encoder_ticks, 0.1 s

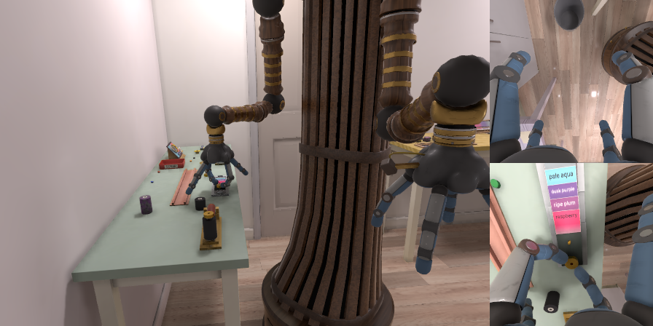R joints -27 -28 25 120 11 -94 -80, 344 -307 36, -1 0 -100, 8 100 0, 25, tips 0 -22 163, 146 0 157, 0 22 163, -145 0 158. L joints 23 4 6 110 0 -114 61, 492 466 147, 0 0 -100, 0 -100 0, 195, tips 0 110 179, 110 0 179, 0 -110 179, -110 0 179. Torso joints 568. Base. Camera 1095 537 445, -71 -65 -27, -67 74 -4
1743,1729,2330,3408,2176,980,1139,25,0,-22,163,146,0,157,0,22,163,-145,0,158,2315,2095,2111,3294,2044,754,2740,195,0,110,179,110,0,179,0,-110,179,-110,0,179,568,0,0,2048

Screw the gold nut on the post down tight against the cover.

1702,1717,2352,3408,2192,989,1026,25,0,-21,162,145,0,159,0,22,163,-146,0,158,2315,2095,2111,3294,2043,754,2740,195,0,110,179,110,0,179,0,-110,179,-110,0,179,568,0,0,2048
